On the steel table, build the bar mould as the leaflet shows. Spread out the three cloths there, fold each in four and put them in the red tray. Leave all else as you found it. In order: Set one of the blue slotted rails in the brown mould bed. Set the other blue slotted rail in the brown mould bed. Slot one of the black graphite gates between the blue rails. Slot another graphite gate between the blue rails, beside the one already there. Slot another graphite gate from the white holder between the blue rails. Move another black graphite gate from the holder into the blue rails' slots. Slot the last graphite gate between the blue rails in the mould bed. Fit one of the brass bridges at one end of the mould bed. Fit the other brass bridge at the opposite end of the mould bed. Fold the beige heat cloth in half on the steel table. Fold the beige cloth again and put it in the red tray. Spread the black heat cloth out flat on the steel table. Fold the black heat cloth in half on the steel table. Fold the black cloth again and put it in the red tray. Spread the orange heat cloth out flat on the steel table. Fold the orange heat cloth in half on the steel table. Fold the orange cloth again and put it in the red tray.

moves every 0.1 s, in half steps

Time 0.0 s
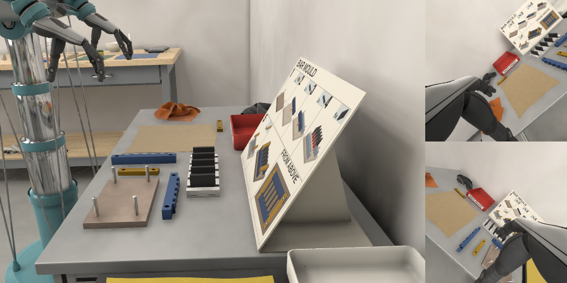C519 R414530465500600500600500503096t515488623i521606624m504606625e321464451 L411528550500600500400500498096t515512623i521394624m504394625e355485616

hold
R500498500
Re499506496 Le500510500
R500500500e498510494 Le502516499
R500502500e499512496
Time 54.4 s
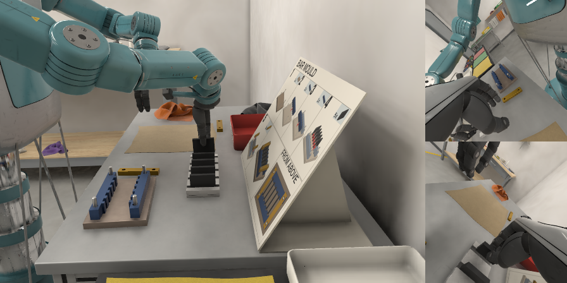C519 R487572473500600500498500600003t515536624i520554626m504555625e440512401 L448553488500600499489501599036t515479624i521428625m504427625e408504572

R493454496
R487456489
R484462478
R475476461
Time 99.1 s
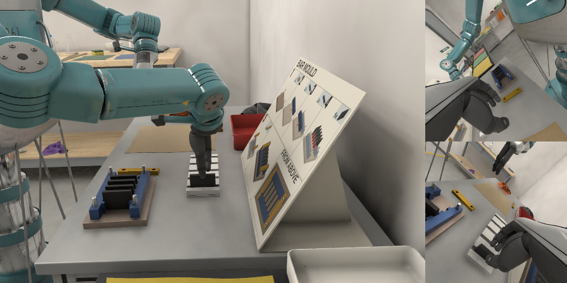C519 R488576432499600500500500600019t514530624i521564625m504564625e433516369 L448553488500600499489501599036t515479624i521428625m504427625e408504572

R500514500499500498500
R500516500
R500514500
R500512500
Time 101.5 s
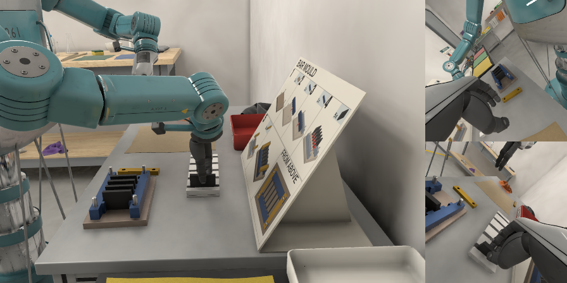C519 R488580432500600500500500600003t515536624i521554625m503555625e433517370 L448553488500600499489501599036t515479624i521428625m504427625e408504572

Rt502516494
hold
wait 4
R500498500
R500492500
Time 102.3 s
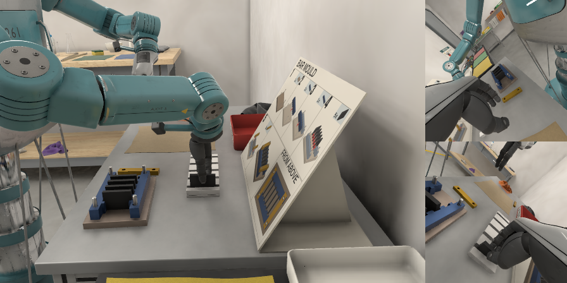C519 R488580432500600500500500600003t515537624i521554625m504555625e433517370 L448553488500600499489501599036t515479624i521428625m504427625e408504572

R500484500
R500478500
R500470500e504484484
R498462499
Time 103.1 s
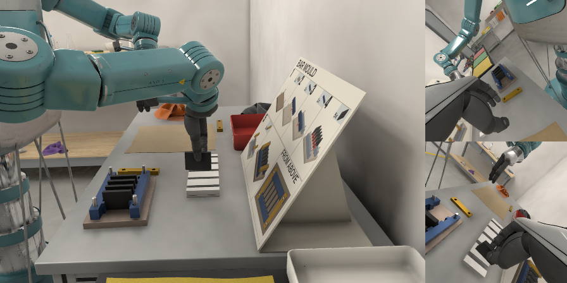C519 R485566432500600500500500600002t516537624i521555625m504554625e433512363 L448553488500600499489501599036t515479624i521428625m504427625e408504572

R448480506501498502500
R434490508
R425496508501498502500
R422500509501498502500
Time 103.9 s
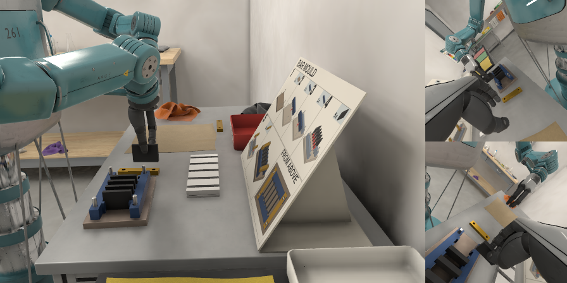C519 R455563435499600500498500600002t515537624i521555625m503554625e422515350 L448553488500600499489501599036t515479624i521428625m504427625e408504572

R445508505
R461514502
R477520500501498502500
R487524497
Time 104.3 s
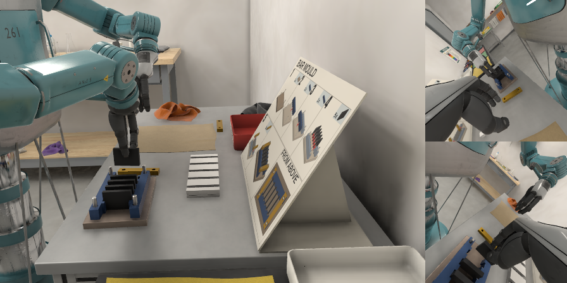C519 R446566436498600500496500600002t515537624i521555625m503554625e419516348 L448553488500600499489501599036t515479624i521428625m504427625e408504572

R493524498
R497522497
R498518499
R498510499
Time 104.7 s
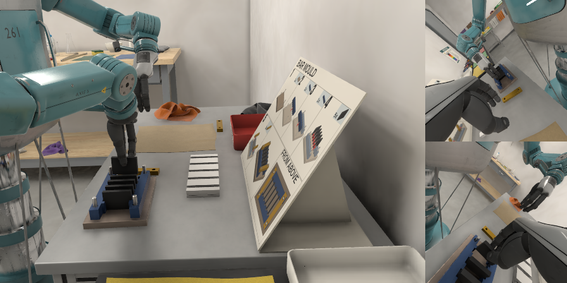C519 R445570435497600500496499600002t515537624i521555625m503554625e417518348 L448553488500600499489501599036t515479624i521428625m504427625e408504572

R500504500
hold
hold
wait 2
R500500500500498500500
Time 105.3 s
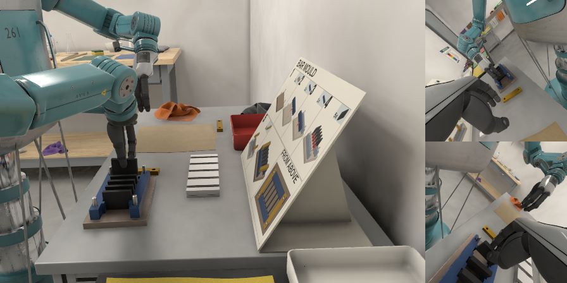C519 R445571435497600500496499600002t515537624i521555625m503554625e417518348 L448553488500600499489501599036t515479624i521428625m504427625e408504572

R499500498502496499500
R499502498502496499500
R499502498502496499500
R499502498502494499500t499515495
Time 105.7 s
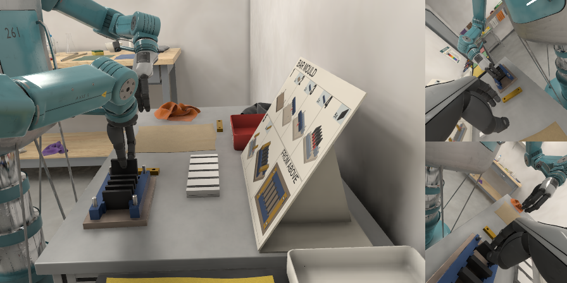C519 R445571435498600502493498600002t515537624i521555625m503554625e417518348 L448553488500600499489501599036t515479624i521428625m504427625e408504572

R499502498502494499500
R499502498
R499502498500496500500
R500504500
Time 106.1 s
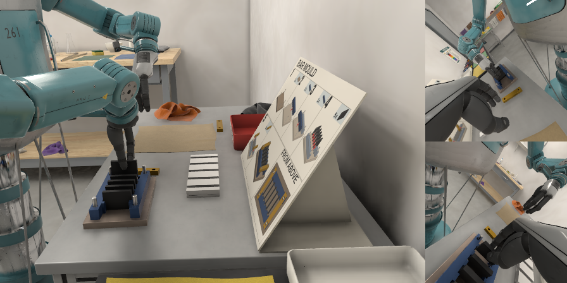C519 R445572434498600502489497599002t515536624i520554625m503554625e417518348 L448553488500600499489501599036t515479624i521428625m504427625e408504572

R500504500
R500506500
R500506500
R500506500
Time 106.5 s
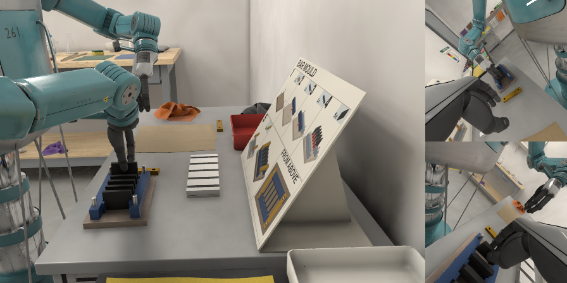C519 R445573435498600502489497599002t515536624i520554625m503554625e417518348 L448553488500600499489501599036t515479624i521428625m504427625e408504572

R500508500
R500508500
R500508500
R500510500
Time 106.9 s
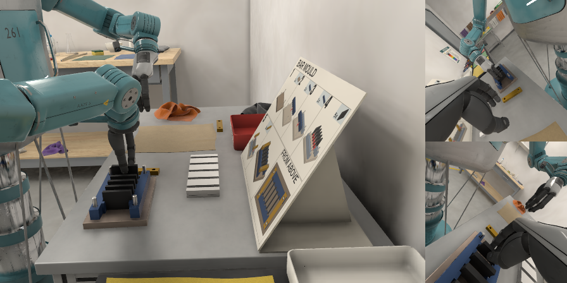C519 R445574435498600502489497599002t515536624i520554625m503554625e417519348 L448553488500600499489501599036t515479624i521428625m504427625e408504572

R500510500
R500508500
hold
R500502500
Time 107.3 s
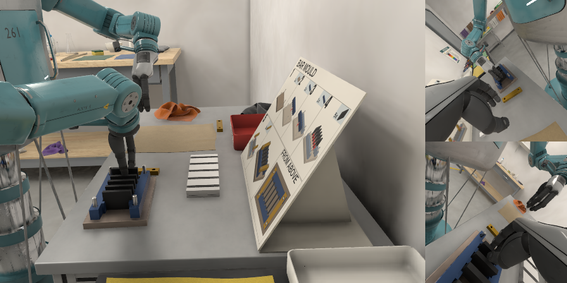C519 R445576435498600502489497599002t515536624i520554625m503554625e416519349 L448553488500600499489501599036t515479624i521428625m504427625e408504572

hold
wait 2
R501500502t500508497i500495498m501496498
Rt500501500i500499500m500499500
R501500502t500499500i500501500m500501500
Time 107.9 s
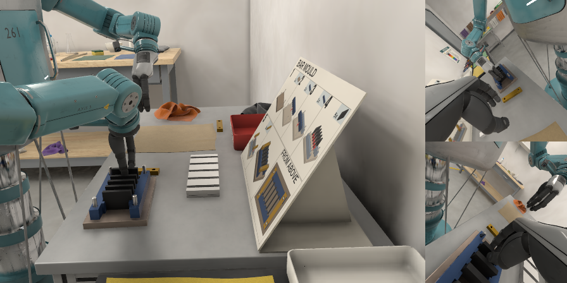C519 R445576435498600502489497599005t515535624i521555625m504554625e416520349 L448553488500600499489501599036t515479624i521428625m504427625e408504572

Rt500499500i500502500m500502500
Rt500498500i500502500m500503500
Rt500498500i500503500
Ri500502500
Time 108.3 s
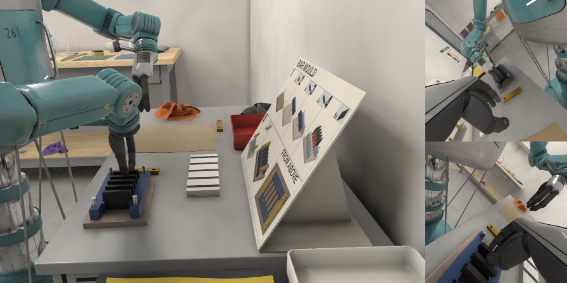C519 R445576435498600502489497599009t515533624i521558625m503557625e417520349 L448553488500600499489501599036t515479624i521428625m504427625e408504572

Ri500502500m500503500
Rt500501500i500502500m500503500
hold
R500494500 L501500502
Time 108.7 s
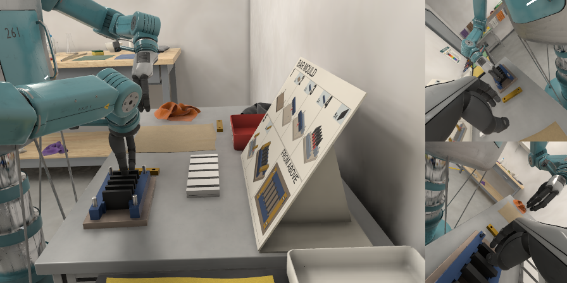C519 R445576435498600502489497599012t515533624i521560625m503560625e417520349 L448553488500600499489501599036t515479624i521428625m504427625e408504572

R500488500 L499500504
R500476500t500499500 L500500508
R500468500500502500500 L501500510500498500500
R501468502500508500500m501501500 L499500513
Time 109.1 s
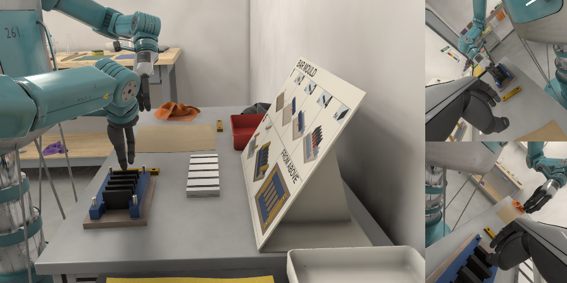C519 R445571435498600502491497600012t515533624i521560625m503560625e417518348 L448553489500600499488501599036t515479624i521428625m504427625e407504573

R502472506500514500500 L500500515
R501478510500520500500 L500500516
R504484514500528500500 L500500516500498500500
R504492514498532501500 L498500515
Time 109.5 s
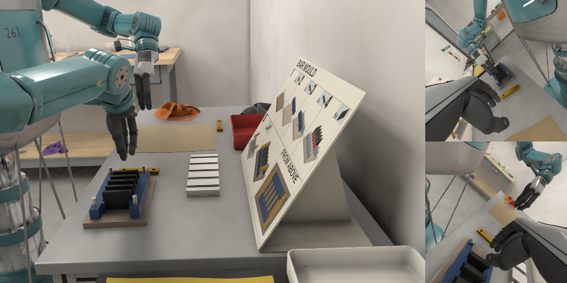C519 R446567437498600502507498600013t515532624i521560625m504561625e417518347 L448553493500600499487501599036t515479624i521428625m504427625e405502574

R502494514498534499500 L498500515
R502496516498534499500 L500500515500498500500
R504494515500536500500 L500500516
R502496516500536500500 L500500516
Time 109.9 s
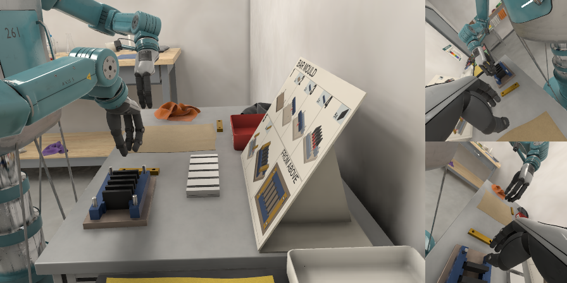C519 R446565440499600502533499595013t515532624i521560625m504561625e415521349 L448553496500600499486501599036t515479624i521428625m504427625e403501576

R502496516499534498500 L500500515500498500500
R502496516498534499500 L500500515
R504496515498536501500 L500500515
R504496515500536500500 L500500515
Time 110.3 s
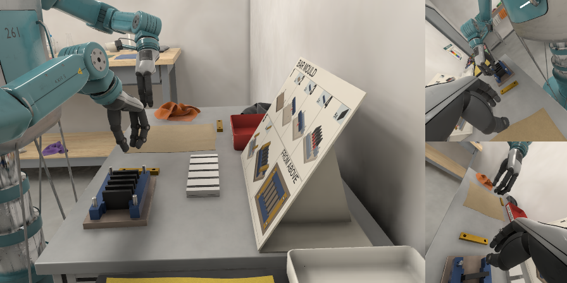C519 R447565444500600501556500583013t515532624i521560625m504561625e412527354 L448553499500600499485501599036t515479624i521428625m504427625e401499578

R502500516500536500500 L500500515500498500500
R501504518499534498500 L500498516
R499506519499534498500 L498500517
R497508519498534501500 L498500515500498500500
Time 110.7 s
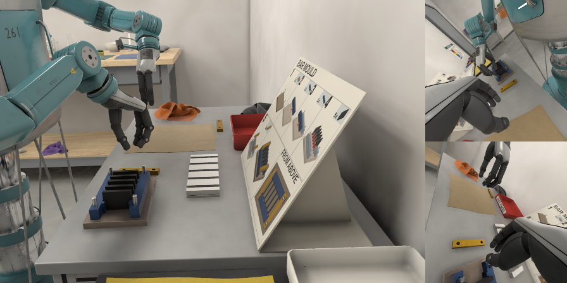C519 R447565447500600501573499569013t515532624i521560625m504561625e409533361 L447553502500600499484501599036t515479624i521428625m504427625e399497579

R497510519498536501500e491526544 L500500515
R499510521500536500500 L500500515
R499510519500534500500 L500500515501498502500
R499510519500534500500 L500500515
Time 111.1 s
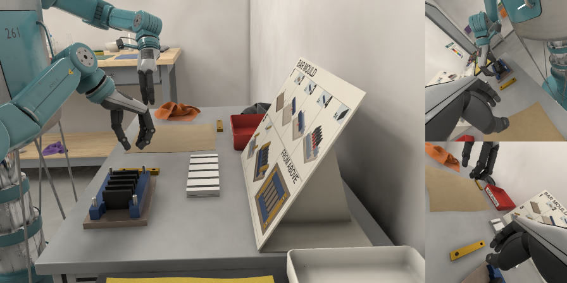C519 R447568451500600500589500545013t515532624i521560625m504561625e407538371 L447553506500600499482501598036t515479624i521428625m504427625e397496581

R499510519499534498500 L500500516
R498512521500534500500 L500500516
R498512521500534500500 L500500515502498499500
R499510519500536500500 L500500515
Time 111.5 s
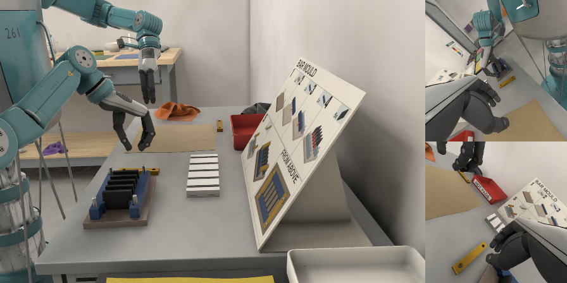C519 R447570456500600501598500521013t515532624i521560625m504561625e403543381 L447553509500600500481500598036t515479624i521428625m504427625e395494582

R499510519500534500500 L500500515500498500500
R499510519500532500500 L500500515
R498508517498528499500 L499500513
R499506511498522499500 L499500511
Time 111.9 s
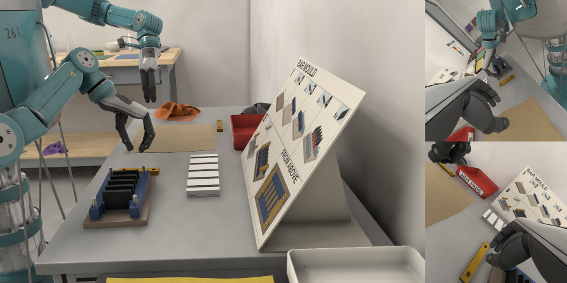C519 R446572459500600500600500499013t515532624i521560625m504561625e400545392 L447553512500600500481500598036t515479624i521428625m504427625e393493583

R500504506500514500500 L500500506
hold
hold
hold
Rt500498501i501504501
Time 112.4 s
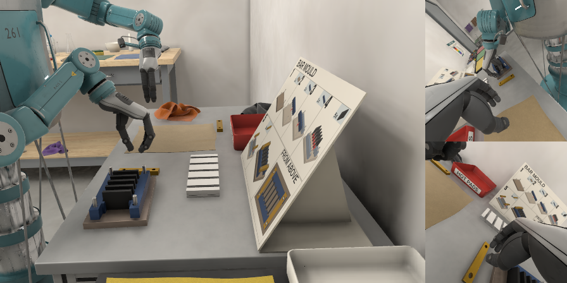C519 R446572460500600500600500494013t515532624i521560625m504561625e399545394 L447553512500600500481500598036t515479624i521428625m504427625e393492583

Rt500483502i501523501m499512501
Rt498461499i501547495m499536499
Rt499446490i500558484m500554491
Rt499451484m500554483
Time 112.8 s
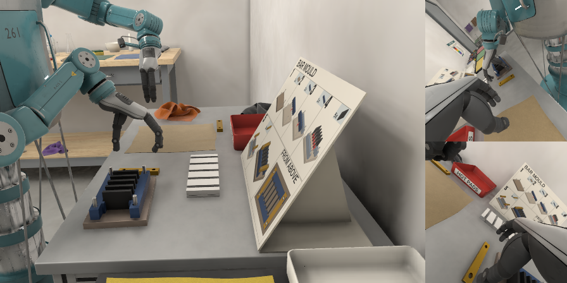C519 R446572460500600500600500494096t514488622i522613618m504604622e399545394 L447553512500600500481500598036t515479624i521428625m504427625e393492583

Rt501468483i499522488
Rt501484488i500511493
Ri500506496m500506496
Rt501497497m500503498
